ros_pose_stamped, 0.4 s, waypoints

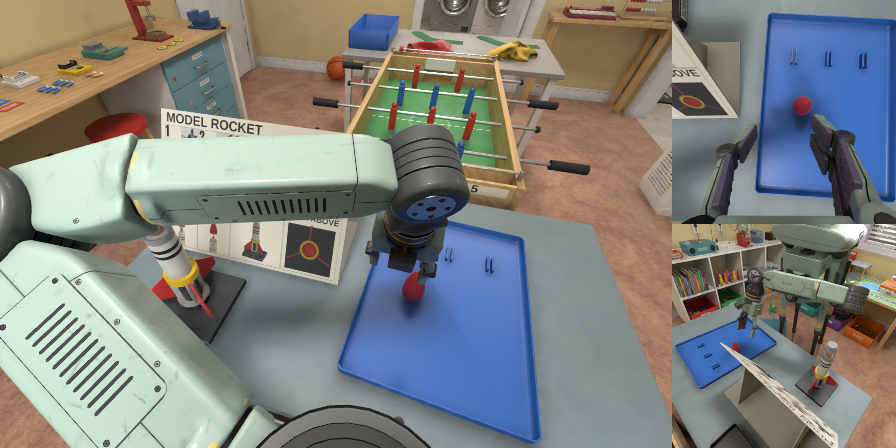R 554 -80 147, 33 -7 -94, -23 -97 -1, 67. Base. Head 3 45. Camera 237 4 549, 71 4 -71, 6 -100 0
pose: {position: {x: 0.5543, y: -0.0797, z: 0.1475}, orientation: {x: 0.979, y: -0.114, z: 0.169, w: 0.016}}
gripper: {position: 0.0674}
base: {forward: 0.0000, left: 0.0000, turn_left: 0.000}
head: {pan: 0.058, tilt: 0.787}

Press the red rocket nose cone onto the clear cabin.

pose: {position: {x: 0.5664, y: -0.1201, z: 0.1064}, orientation: {x: 0.972, y: -0.167, z: 0.163, w: 0.028}}
head: {pan: 0.056, tilt: 0.786}
